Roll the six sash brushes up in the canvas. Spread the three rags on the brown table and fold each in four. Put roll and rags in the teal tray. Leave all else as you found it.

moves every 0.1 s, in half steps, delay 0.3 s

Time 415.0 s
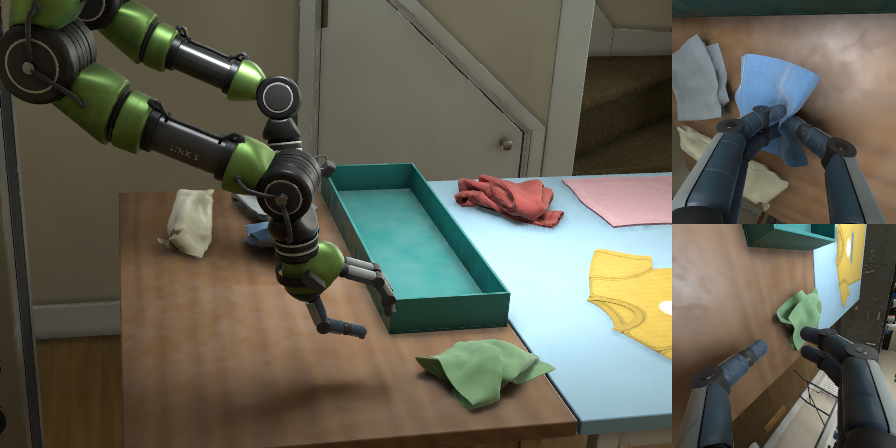C524 R516677569573567514567426504036t500473645i512526647m488526647e409590572 L482689671500593537520536409000t500508645i512494647m488495646e402591679

L505518465504498503500
L505516465504500503500
L503512469
L502508476503500501500
L501504486
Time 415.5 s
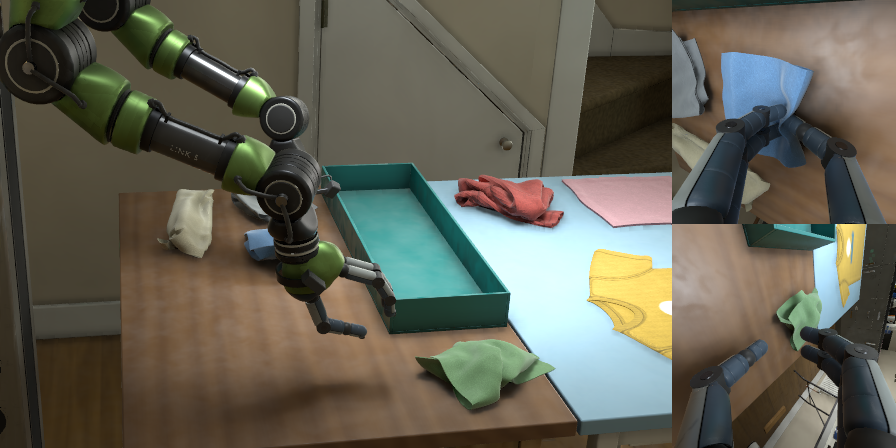C524 R516677569573567514567426504036t500473645i512526647m488526647e409590572 L483694663497592540520540410000t500508645i512494647m488495646e410591677

L499502494500500500500
hold
hold
L499498498t500487494m500510496
L500496496t500494496i500504497m500503497
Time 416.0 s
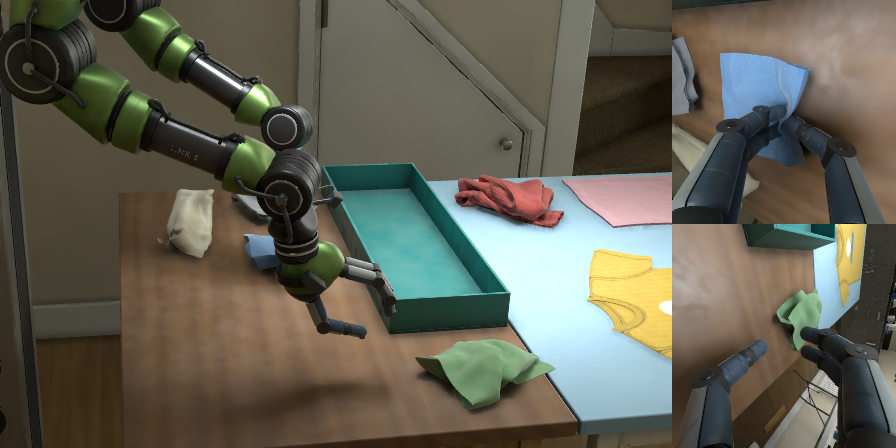C524 R516677569573567514567426504036t500473645i512526647m488526647e409590572 L484695660497591541520541411000t500508645i512494647m488495646e413591676

L501496493t500508500i500490500m500489500
L501496493t500518500i500481500m500480500
L501496493t500519501i500480501m500479501
L500496491t500512500i500487500m500487500
L500496491i500495500m500495500
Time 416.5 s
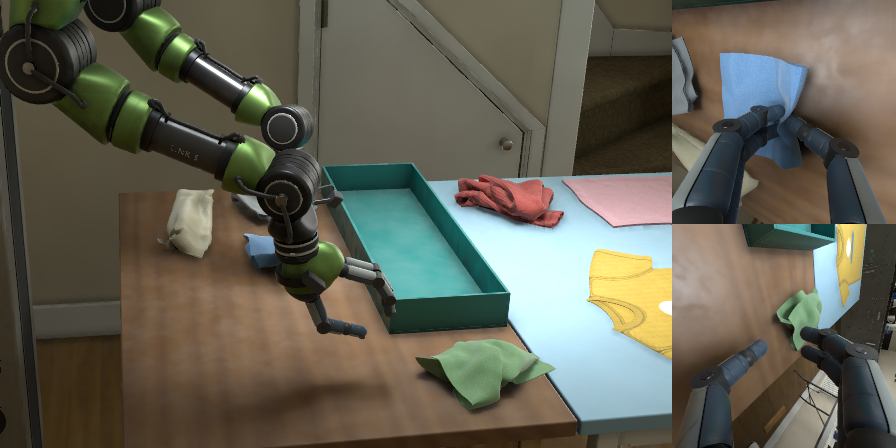C524 R516677569573567514567426504036t500473645i512526647m488526647e409590572 L484695659497591541520541411012t500516645i512486646m488486646e413591675

L500496491t500501500
hold
hold
hold
L498488497498502501500
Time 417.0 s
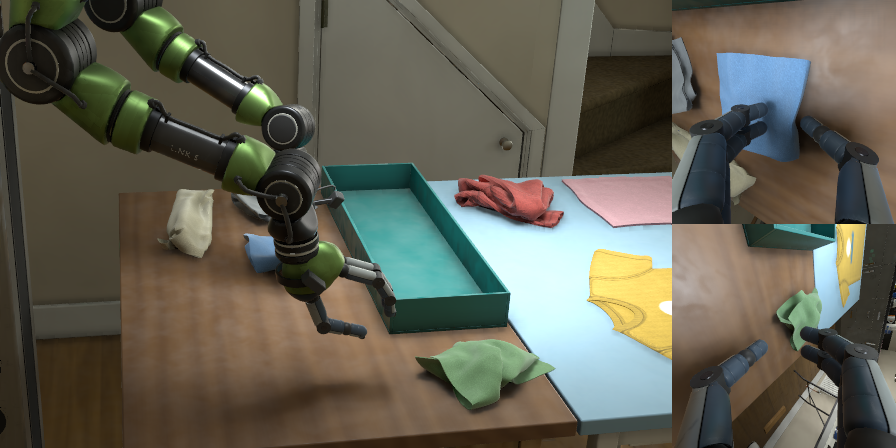C524 R516677569573567514567426504036t500473645i512526647m488526647e409590572 L484694657497591541520541411036t500527645i512474647m488474646e413591675

L497478495497504499500
L494462490495508498500
L491452484494514497500
L486446480492522498500
L483448478491526496500
L478450478489530497500
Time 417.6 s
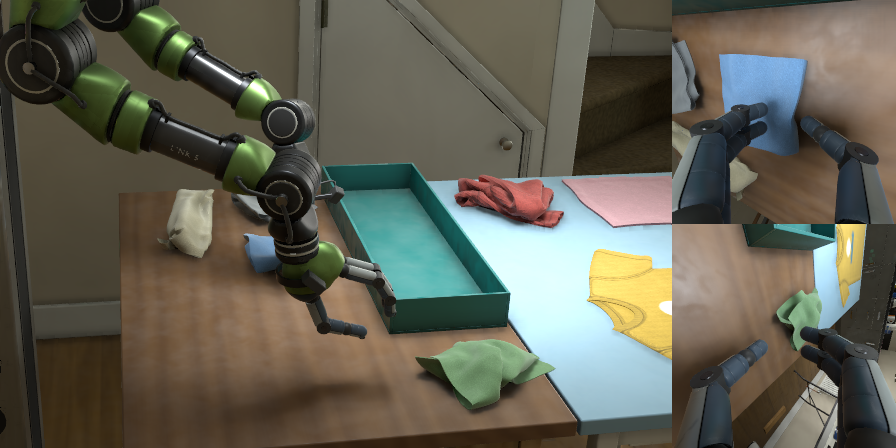C524 R516677569573567514567426504036t500473645i512526647m488526647e409590572 L484691656498592539518539410036t500527645i512474647m488474646e411591676

L477454479489534497500
L475456480489536497500
L475462480489536497500
L473466481489536497500
L472468483491536496500
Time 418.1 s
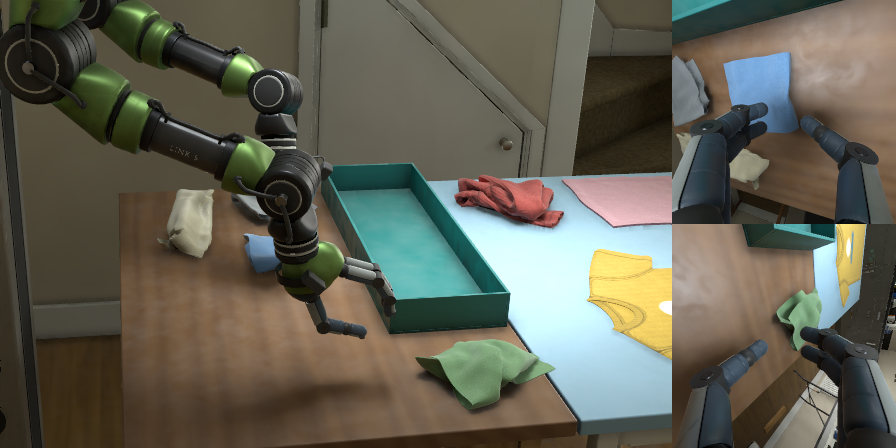C524 R516677569573567514567426504036t500473645i512526647m488526647e409590572 L480678650509595531497531405036t500527645i512474647m488474646e399591680

L471472484491536496500
L472474486492536498500
L472476486492536498500
L470478487493536499500
L468482488495536498500
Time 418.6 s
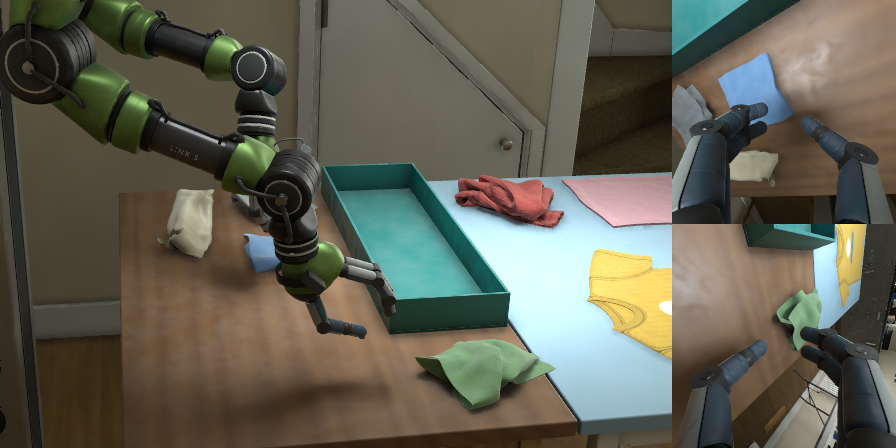C524 R516677569573567514567426504036t500473645i512526647m488526647e409590572 L475671646519596519471524407036t500527645i512474647m488474646e392590684

L469484490495536498500
L474488491495530498500
L481492495496524500500
L487496498497514499500
hold
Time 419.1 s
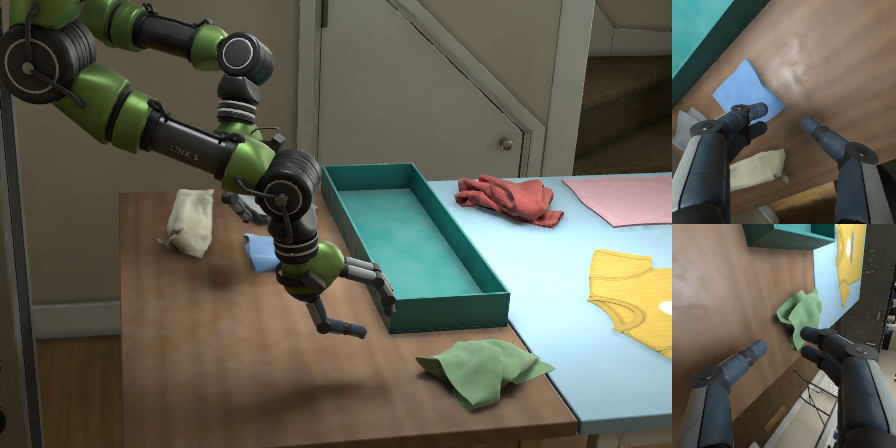C524 R516677569573567514567426504036t500473645i512526647m488526647e409590572 L469667643525597508446521418036t500527645i512474647m488474646e387589686

L497498499
hold
hold
R504500503500506500500t500504500i500495500m500495500
R511500508499516498500
R520502512497526499500t500501500i500499500m500499500
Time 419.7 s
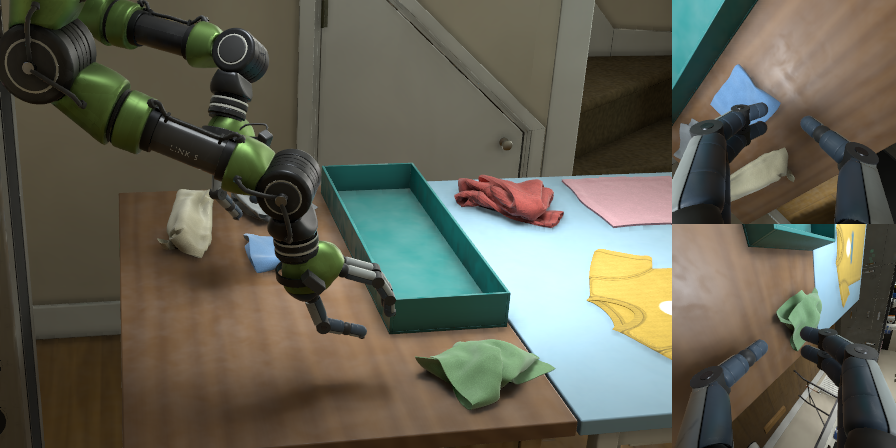C524 R516677569573567514567426504036t500473645i512526647m488526647e409590572 L467666642525597504440519423036t500527645i512474647m488474646e386589686

R527504515497534499500t500505499i500496499m500496499
R529504516496538500500t500502500i500498500m500498500
R530506517495540498500t500506499i500494499m500495499
R530508517495540498500t500499500i500501500m500500501
R530512517497540499500i500501500m500501500
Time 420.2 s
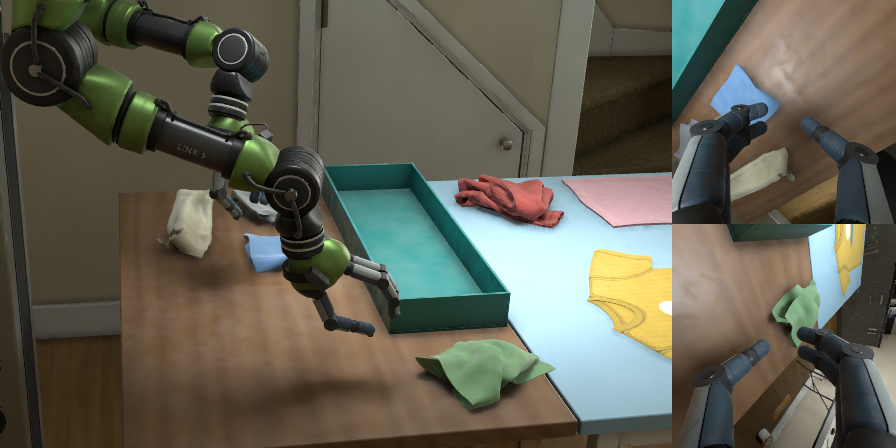C524 R520677571575567501567426494026t500478645i512521646m488521646e412590570 L467666642525597504440519422036t500527645i512474647m488474646e386589686

R530514517497540499500t500498501
R530516517497540499500t500499501m500501500
R531518519497540499500
R531522519497540499500
R529526518499536498500
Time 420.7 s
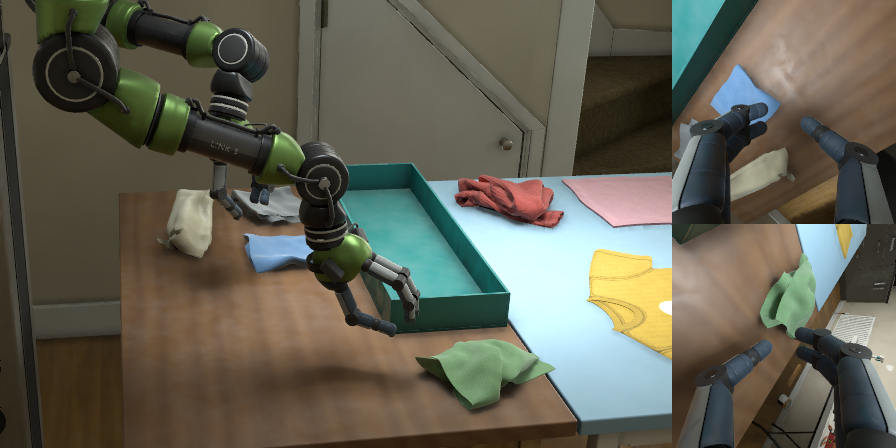C524 R527680574571566475561425476025t500478645i512520646m488520646e424591569 L467666642525597505440519422036t500527645i512474647m488474646e386589686

R525530516499532498500
R519532513499526498500
R515534510500522500500
R509530508
R507522505500506500500
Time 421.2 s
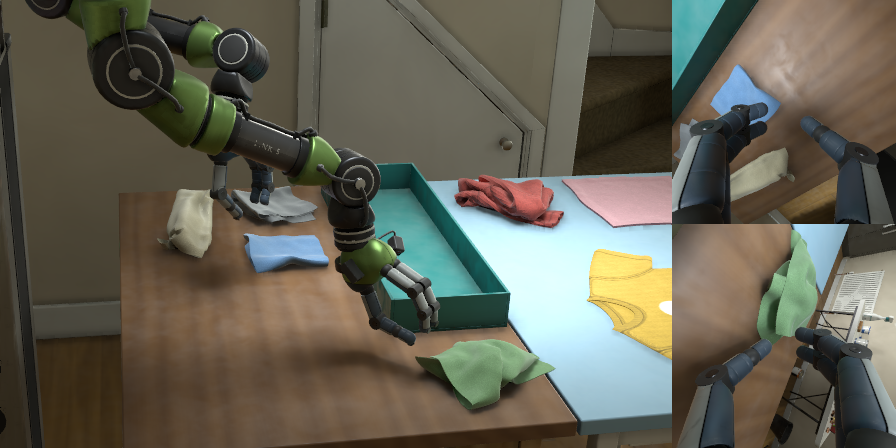C524 R533686577562564455552423462026t500478646i512520646m488521646e440590574 L467666642525597504440519422036t500527645i512474647m488474646e386589686

R501512502
hold
hold
hold
R501502497
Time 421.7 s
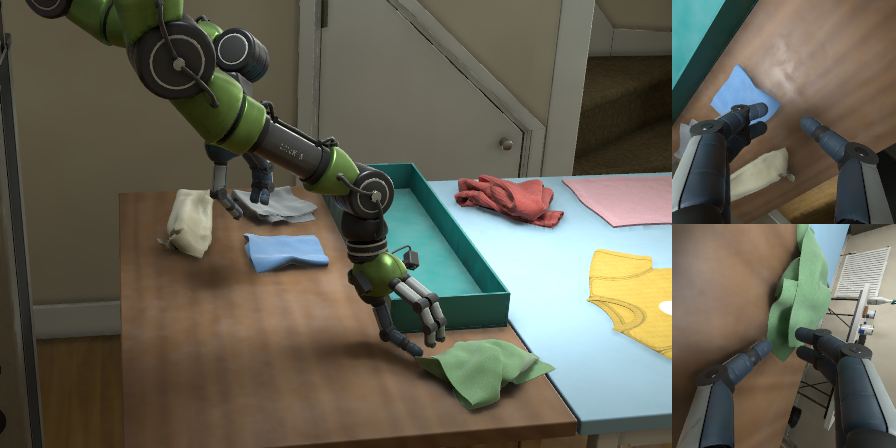C524 R535692578558564450548423458026t500478646i512520646m488521646e447589577 L467666642525597504440519422036t500527645i512474647m488474646e386589686

R504504495
R508506493
R510504490
R511504487
R513502486
R513502486
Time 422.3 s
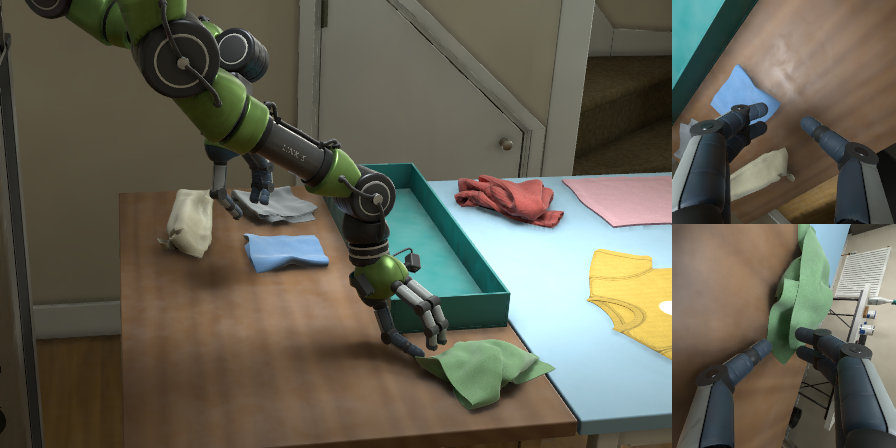C524 R536693578558564450548423458026t500478646i512520646m488521646e450588578 L467666642525597504440519422036t500527645i512474647m488474646e386589686

R513500486
R512498489
R512498489
R510498490
R507500492
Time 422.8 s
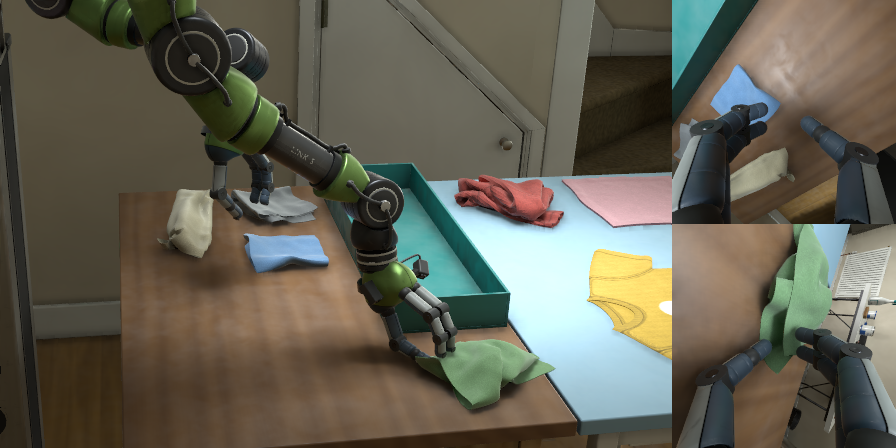C524 R539693574558564450548423458026t500478646i512520646m488521646e453587577 L467666642525597504440519422036t500527645i512474647m488474646e386589686

R504498495
hold
hold
hold
Rt500505500i500496500m500495500
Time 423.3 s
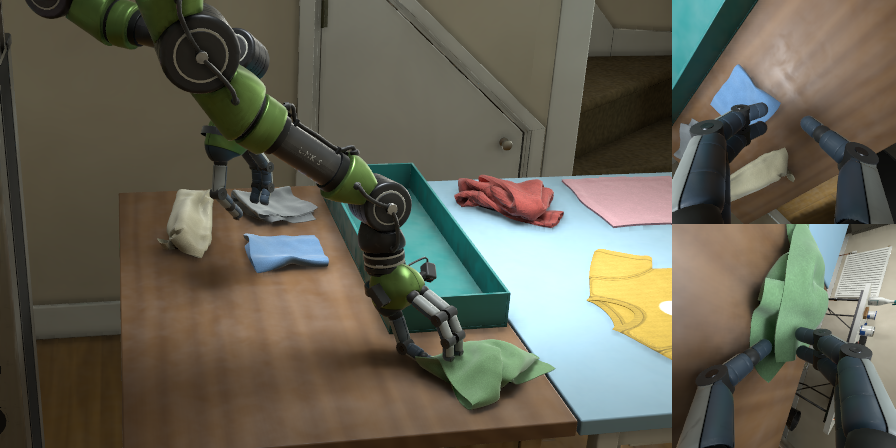C524 R542693573558564450548423458026t500478646i512520646m488521646e455586577 L467666642525597504440519422036t500527645i512474647m488474646e386589686

hold
Rt500506500i500496500m500495500
Rt500506500i500496500m500495500
Rt500506500i500496500m500495500
Rt500506500i500496500m500495500
Rt500506500i500496500m500495500
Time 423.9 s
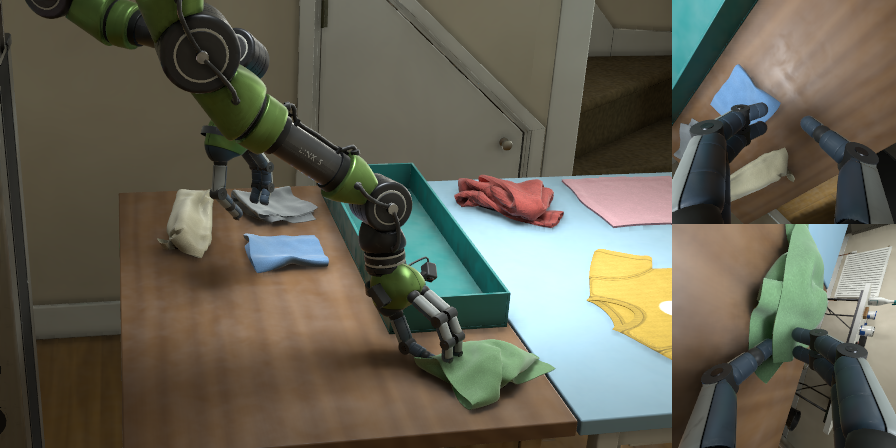C524 R542693573558564450548423458014t500484646i512516646m488515647e455586577 L467666642525597504440519422036t500527645i512474647m488474646e386589686

Rt500506500i500496500m500495500
Rt500506500i500496500m500495500
Rt500506500i500495500m500495500
Rt500506500i500495500m500494500
Ri500494500m500493499
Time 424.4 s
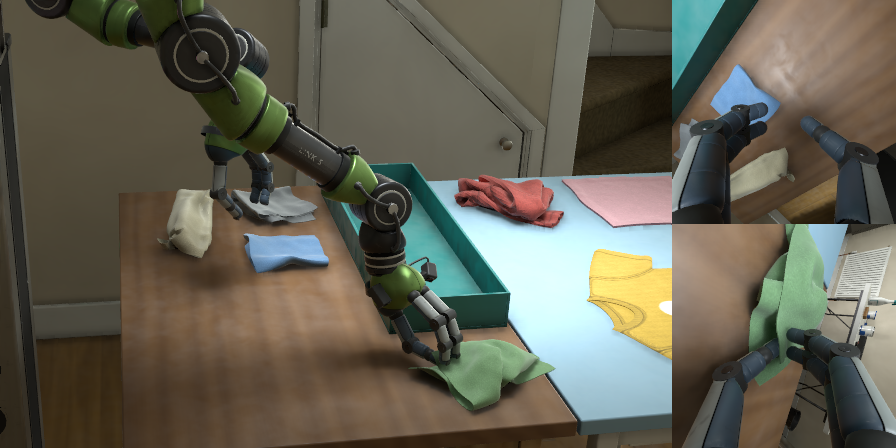C524 R542693573558564450548423458000t500493646i512510647m488508647e455586577 L467666642525597504440519422036t500527645i512474647m488474646e386589686

Rt500503498i500493499m500492498
Ri500492499m500493498
Rt500506497i500496498m500495498
Rt500512496i500494497m500493497
Rt500516493i500490495m500489495
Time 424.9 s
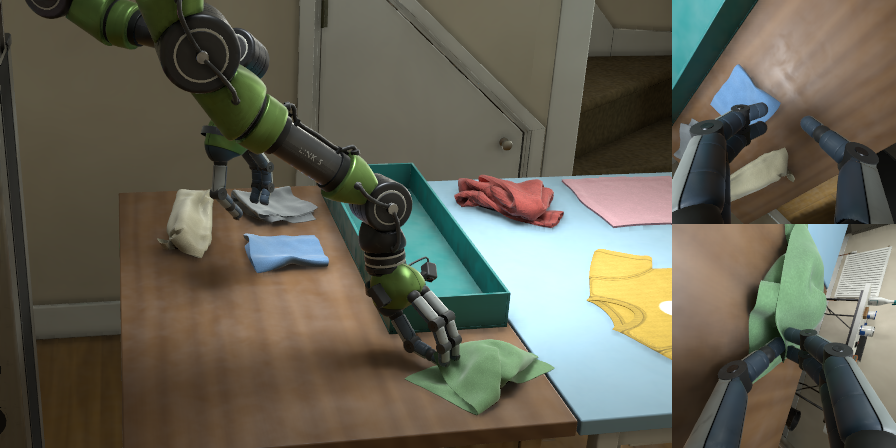C524 R542693573558564450548423458000t500493648i512508648m488506648e455586577 L467666642525597504440519422036t500527645i512474647m488474646e386589686

Rt500518491i500487494m500487493
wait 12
R497488499
R497474499501500502500
R495456496503498501500
R493442495505498502500
R492434493505496502500
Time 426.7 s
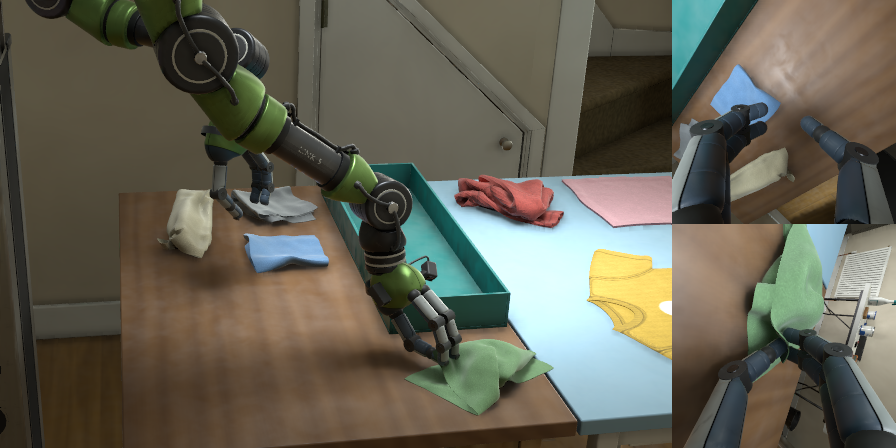C524 R542691573558564450549423458000t500496646i512507648m488505647e453587577 L467666642525597504440519422036t500527645i512474647m488474646e386589686

R492432493507496501500
R489434492507494501500
R486434492507494501500
R484434493507494501500
R483434491509492500500
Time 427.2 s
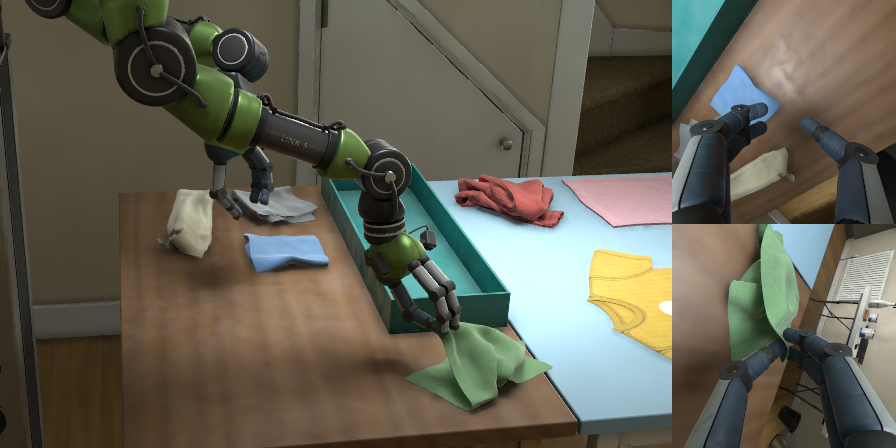C524 R540678572559567455551426456000t500496646i512508648m488505647e440590573 L467666642525597504440519422036t500527645i512474647m488474646e386589686

R482434492509492500500
R481436490509492500500
R479436491509492500500
R477436492509490500500
R474438491509490500500
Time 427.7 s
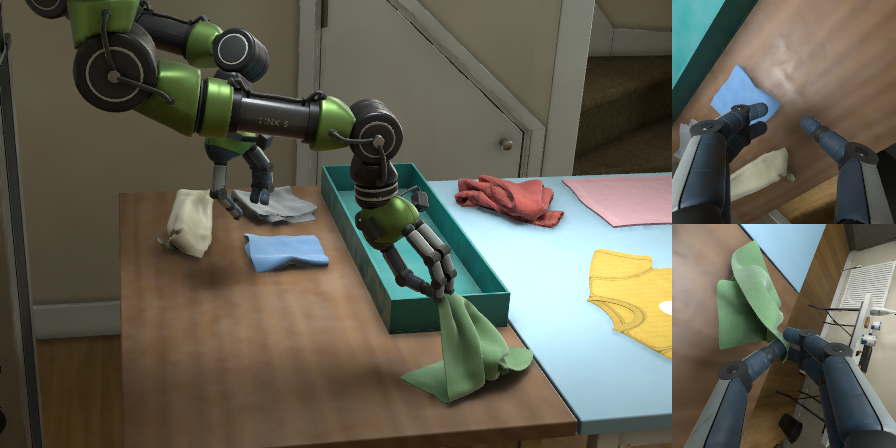C524 R537663570561571464554430454000t500496646i512508648m488505647e429591570 L467666642525597504440519422036t500527645i512474647m488474646e386589686

R473438492509490500500
R473438492508488498500
R468440493508488498500
R467442494508486498500
R465442495506486499500
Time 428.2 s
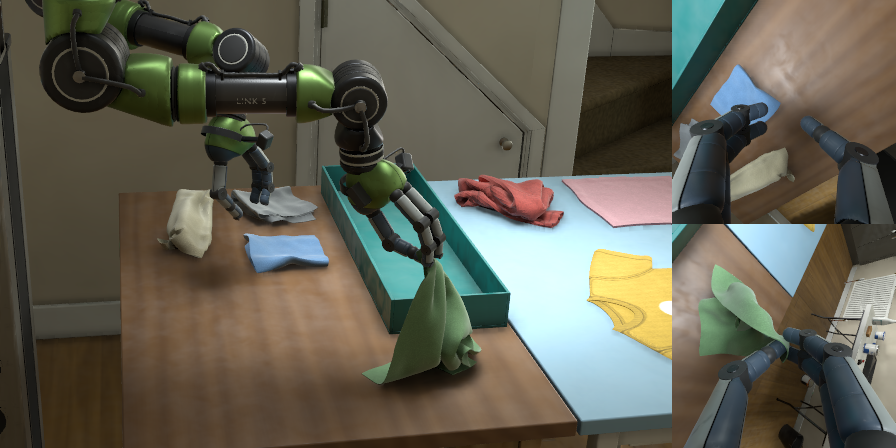C524 R532649569564573474558433453000t500496646i512508648m488505647e420591569 L467666642525597504440519422036t500527645i512474647m488474646e386589686

R461444497506486499500
R460446498506486499500
R457448501506484499500
R457448501504484500500
R455450505503484498500
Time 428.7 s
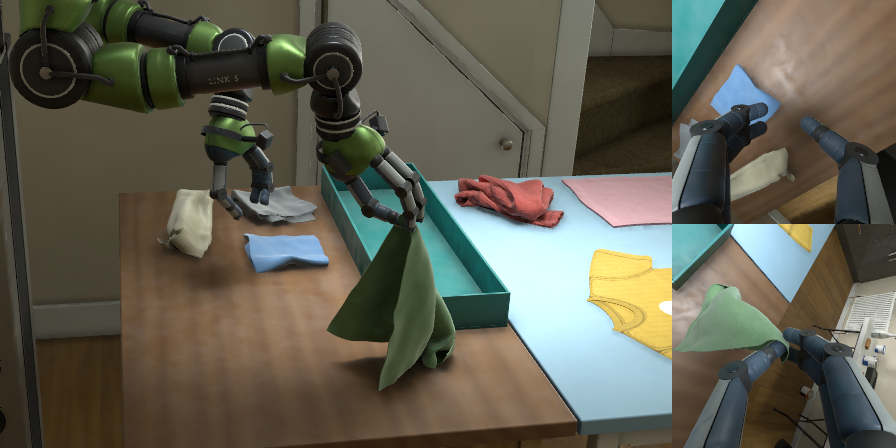C524 R524637568567573486562435456000t500496646i512508648m488505647e411590570 L467666642525597504440519422036t500527645i512474647m488474646e386589686

R451454507503484498500
R450458512503482496500
R449460515501482497500
R448464518501482497500
R448466522499482498500
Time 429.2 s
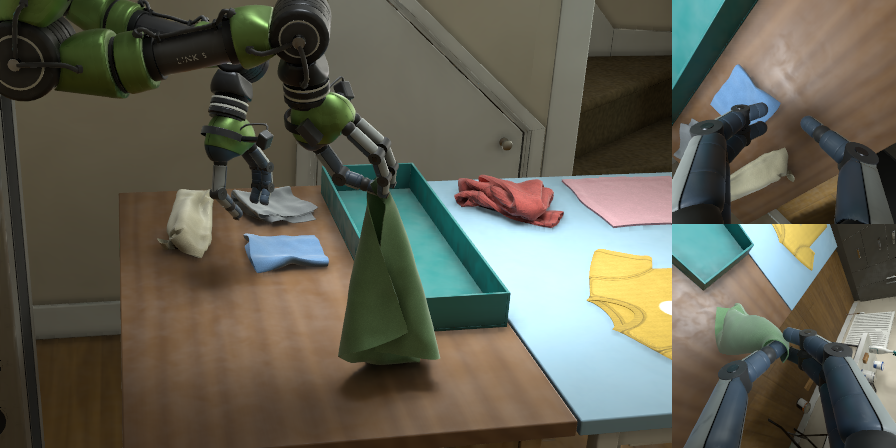C524 R514626569569573497566436462000t500496646i512508648m488505647e402588572 L467666642525597504440519422036t500527645i512474647m488474646e386589686

R448470529499482498500
R448474534499484498500
R451480539499486498500
R453484543501486497500
R459488549501488497500
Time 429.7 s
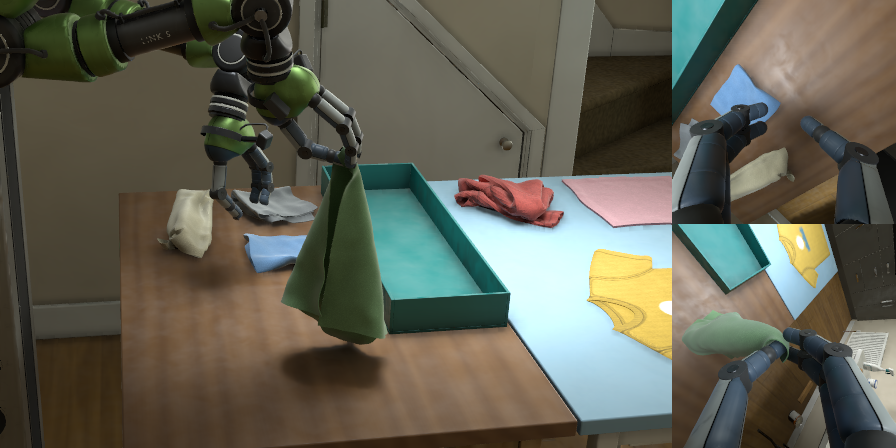C524 R503619574570572505570434471000t500496646i512508648m488505647e394586572 L467666642525597504440519422036t500527645i512474647m488474646e386589686

R462492551502488499500
R471496546
R478498535502494499500
R488500520
hold
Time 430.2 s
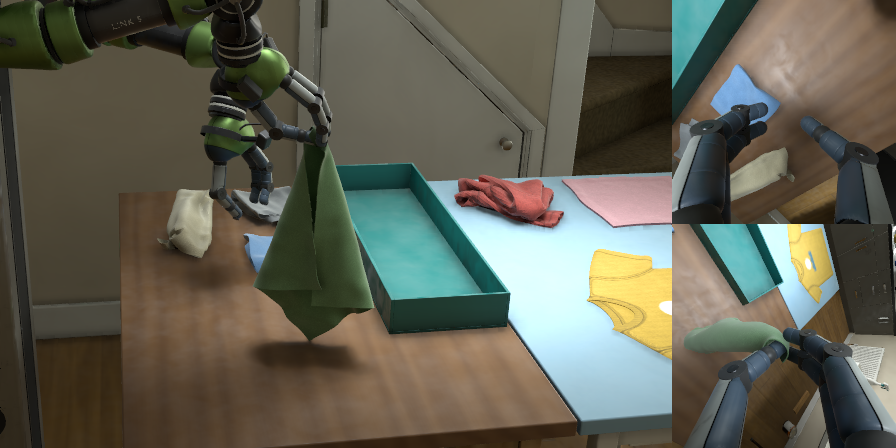C524 R493616586570571512571434478000t500496646i512508648m488505647e383581564 L467666642525597504440519422036t500527645i512474647m488474646e386589686

R499498503
hold
hold
hold
hold
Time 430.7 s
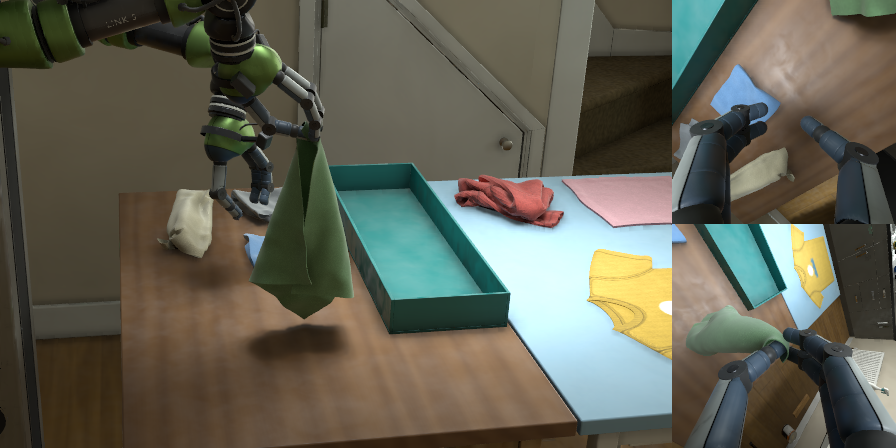C524 R492616588570570514571433479000t500496646i512508648m488505647e382580562 L467666642525597504440519422036t500527645i512474647m488474646e386589686

R501500502
hold
hold
hold
hold
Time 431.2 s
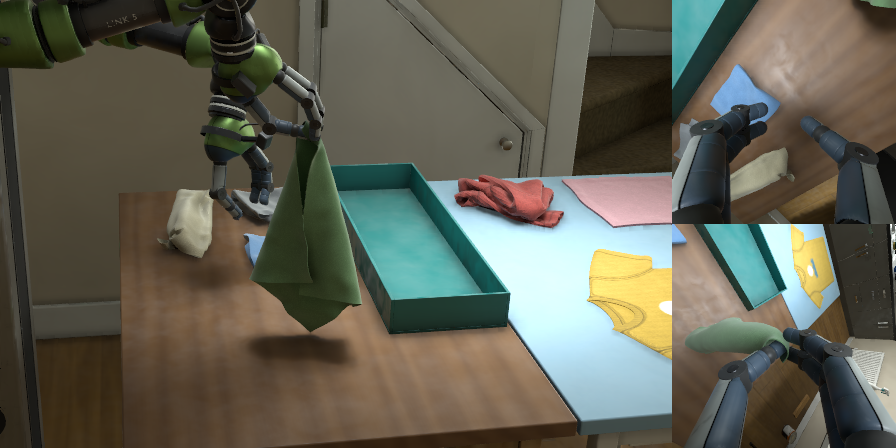C524 R492616589570570514571433479000t500496646i512508648m488505647e382580562 L467666642525597504440519422036t500527645i512474647m488474646e386589686

hold
hold
hold
hold
hold
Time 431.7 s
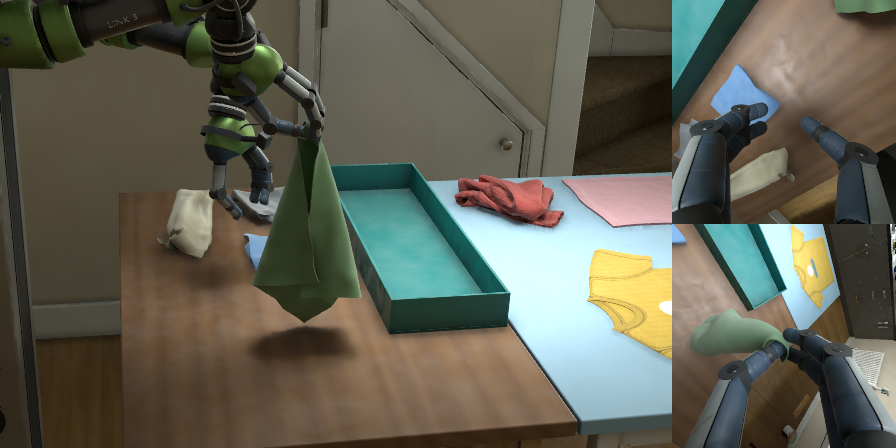C524 R492616589570570514571433479000t500496646i512508648m488505647e382581562 L467666642525597504440519422036t500527645i512474647m488474646e386589686

hold
hold
hold
hold
hold
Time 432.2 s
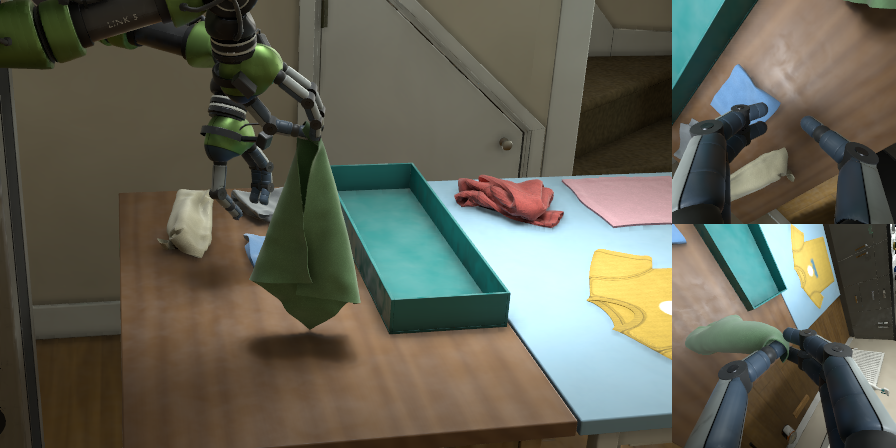C524 R492616589570570514571433479000t500496646i512508648m488505647e382581562 L467666642525597504440519422036t500527645i512474647m488474646e386589686

hold
hold
hold
hold
hold
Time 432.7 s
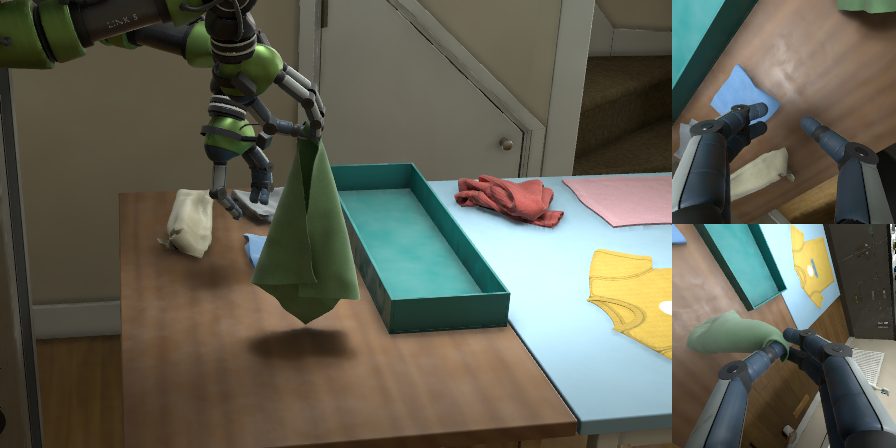C524 R492616589570570514571433479000t500496646i512508648m488505647e382581562 L467666642525597504440519422036t500527645i512474647m488474646e386589686

hold
hold
hold
hold
hold
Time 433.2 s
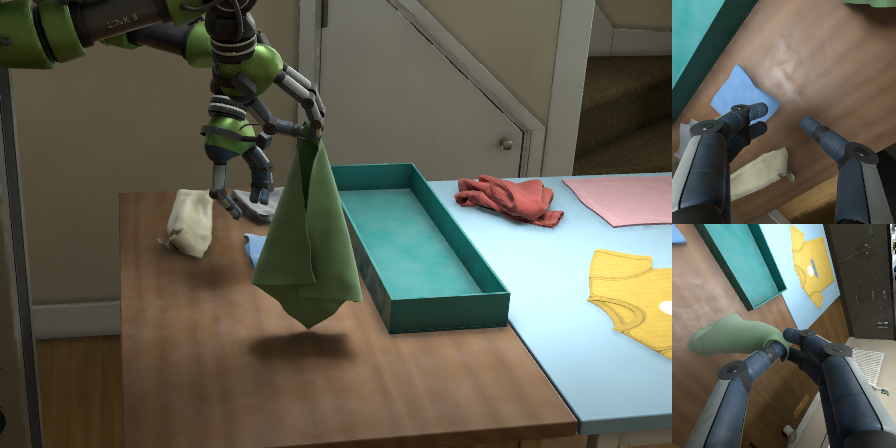C524 R492616589570570514571433479000t500496646i512508648m488505647e382581562 L467666642525597504440519422036t500527645i512474647m488474646e386589686

hold
hold
hold
R500500500504504503500
R498500501507508505500
R498500501511516508500
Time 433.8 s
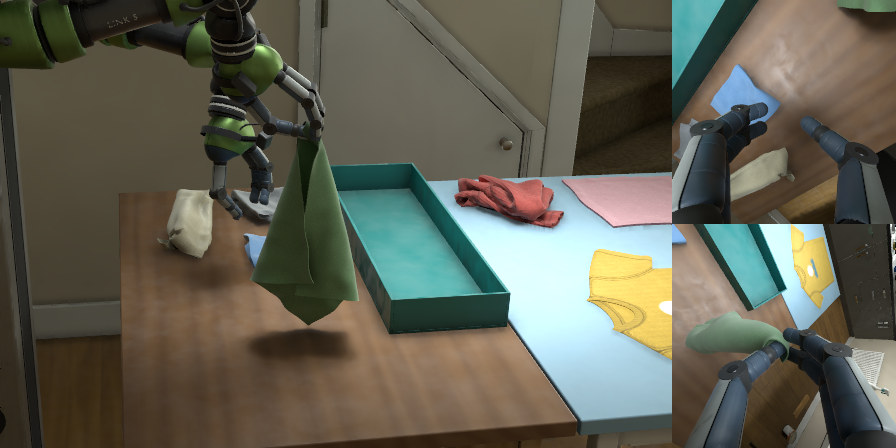C524 R492616589570570514571433479000t500496646i512508648m488505647e382581562 L467666642525597504440519422036t500527645i512474647m488474646e386589686

R497502504515520510500
R497502504518524511500
R497502504519524510500
R496502505519524510500
R496502505519524510500
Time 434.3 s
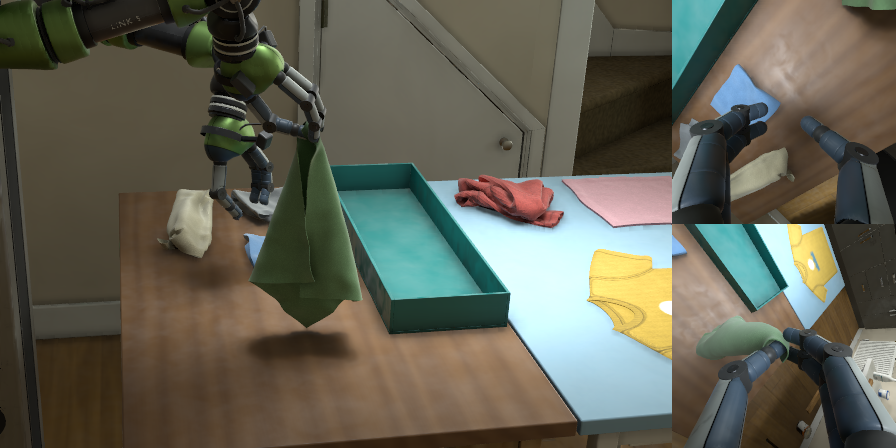C524 R492617589567573512572440464000t500496646i512508648m488505647e383581563 L467666642525597504440519422036t500527645i512474647m488474646e386589686

R497502504519524510500
R497502504519524510500
R497502504518524511500
R497502504517526509500
R497502504517526509500
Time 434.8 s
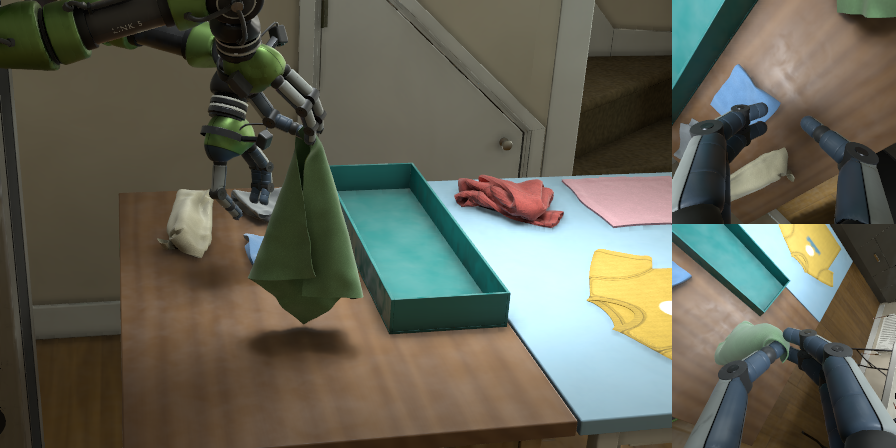C524 R491617590563577511567452443000t500496646i512508648m488505647e383581565 L467666642525597504440519422036t500527645i512474647m488474646e386589686

R497502504518526508500
R497502504519524510500
R497502504519524510500
R497502504517526509500
R497502504517526509500
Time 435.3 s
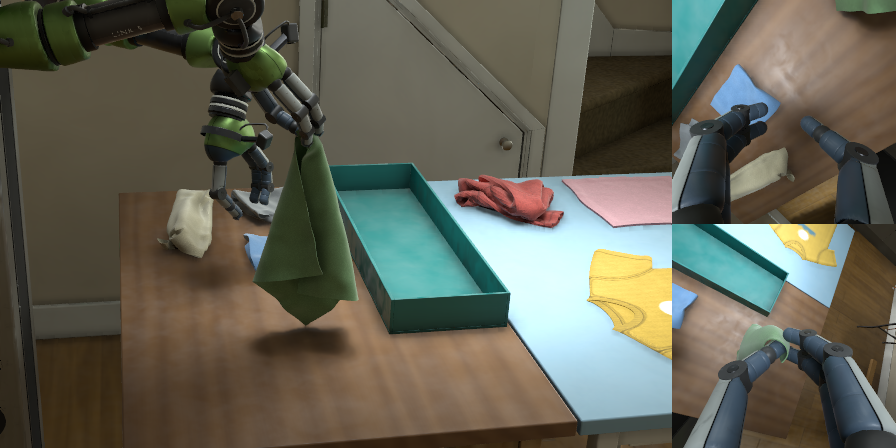C524 R491618591559580509557466425000t500496646i512508648m488505647e383581567 L467666642525597504440519422036t500527645i512474647m488474646e386589686

R497502504517526509500
R497502504518526508500
R497502504517526509500
R497502504517526509500
R497502504517526509500
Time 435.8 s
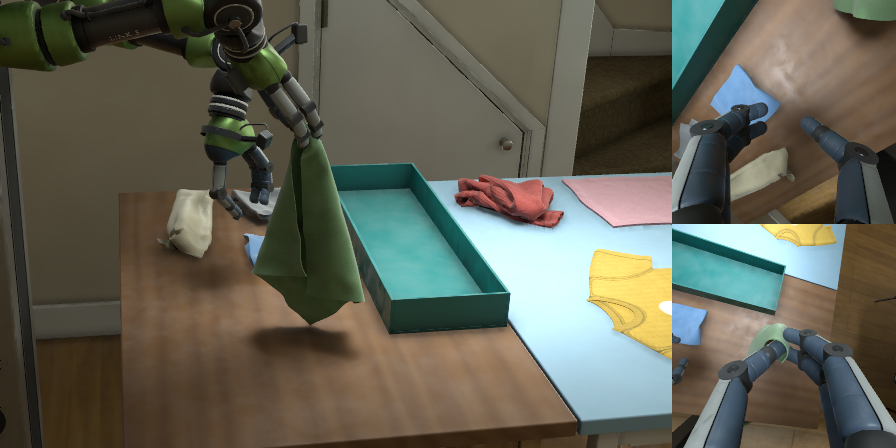C524 R490619591555583508542481411000t500496646i512508648m488504647e382581568 L467666642525597504440519422036t500527645i512474647m488474646e386589686

R497502504517526509500
R496502505517526509500
R497502504517526509500
R497502504517526509500
R497500504516526507500
